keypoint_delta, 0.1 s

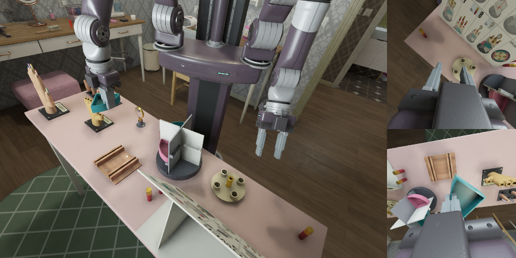R -247 378 531, -1 100 0, -81 -1 59, 3. L 266 414 387, -6 86 -50, -99 0 12, 46. Base. Camera 618, 6 66 75, 100 -9 0

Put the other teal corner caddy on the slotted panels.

R548497475499499501509500498 L500500500500500500500500500 B500500500
